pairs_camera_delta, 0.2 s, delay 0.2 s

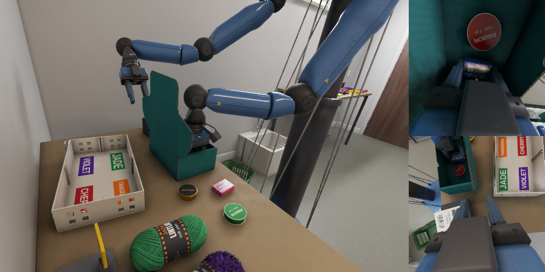R -245 -139 753, 29 95 -14, -81 17 -56, 45. L -43 91 665, -9 90 42, 81 -17 56, 59. Camera 386, 10 -91 -41

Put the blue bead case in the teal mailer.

R: position x=+0 y=+0 z=+0 | L: position x=-1 y=+5 z=+2 grip=+10
